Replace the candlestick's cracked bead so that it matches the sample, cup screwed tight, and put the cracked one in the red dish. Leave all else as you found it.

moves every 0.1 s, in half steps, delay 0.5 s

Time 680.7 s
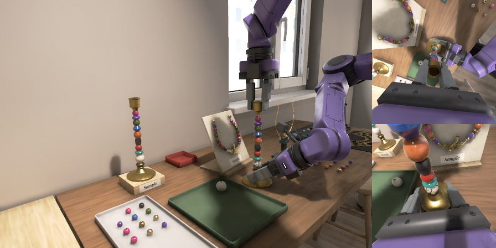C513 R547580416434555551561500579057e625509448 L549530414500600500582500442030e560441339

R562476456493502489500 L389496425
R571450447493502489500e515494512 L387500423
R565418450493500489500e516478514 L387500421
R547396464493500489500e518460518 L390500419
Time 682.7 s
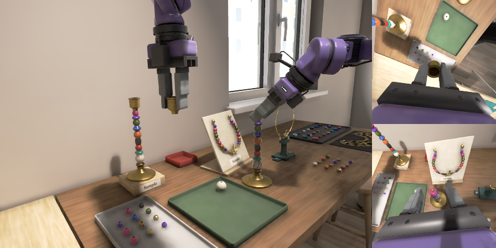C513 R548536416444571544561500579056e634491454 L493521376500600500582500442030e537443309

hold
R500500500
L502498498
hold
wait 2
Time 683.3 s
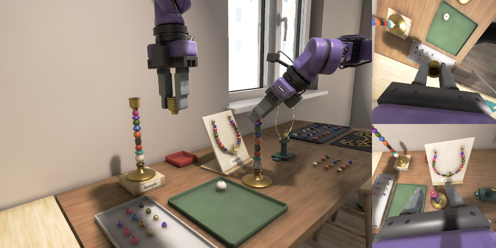C513 R547536416444571544561500579056e634491454 L493521376500600500582500442030e537442309

hold
R500500500500500500460
R500500500500500500460
R500500500500500500464
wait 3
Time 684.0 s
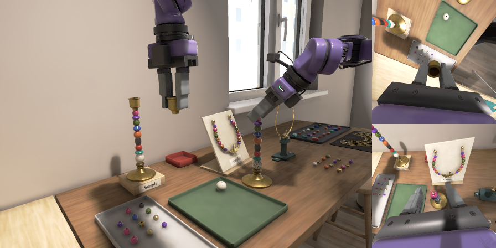C513 R547536416444571544561500579056e634491454 L493521376500600500582500442030e537442309

R500494500
R500484498
R499466496
R498448498
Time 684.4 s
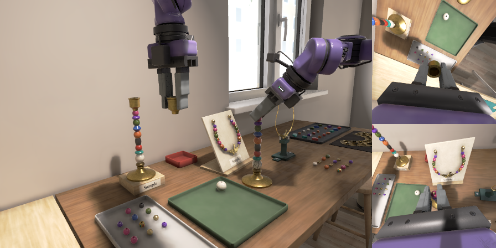C513 R547536416444571544561500579018e634491454 L493521376500600500582500442030e537442309

R484440486500498500500e487472490
R458444464500490500500e463480475
R429466440500484500500e438496462
R409496424500482500500e426510452
R403528421500480502500e421526443
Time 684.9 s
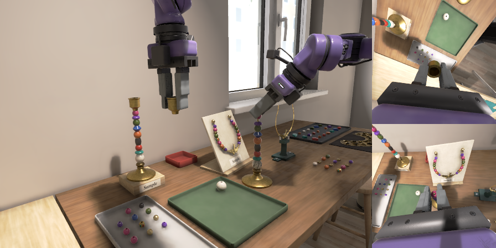C513 R547533416444571544561500579017e634490454 L493521376500600500582500442030e537442309

R407558423500480502500e427546444
R418580431500480502500e440552450
R428596436500480502500e448560453 L502498500
R433606441500480502500e456562452
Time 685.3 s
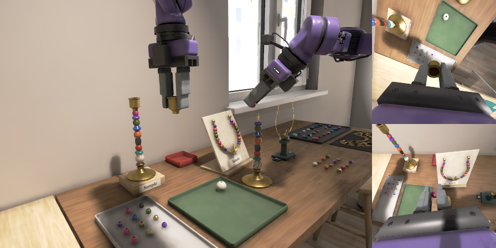C513 R540525410443571541557499582017e629486451 L493521376500600500582500442030e537442309

R435610443500480502500e460566450
R437612443500480502500e463560447
R439612446500482502500e465558443
R446616451500484500500e473558444
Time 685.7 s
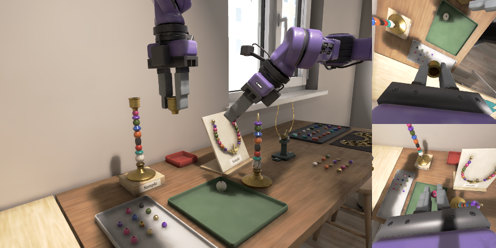C513 R523536396438571534547499588017e614494439 L493521376500600500582500442030e538443308

R455620460500486500500e477560445
R468618470500488500500e486558452
R482608482e493552463
R493586491
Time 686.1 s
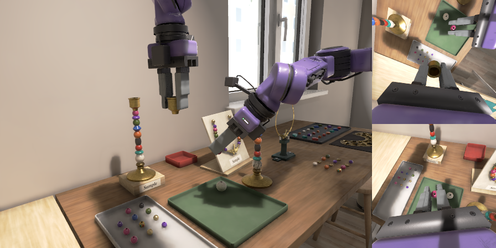C513 R512554387435571527538499593017e608504431 L493521376500600500582500442030e537442308

R500560498
R502534500
hold
hold
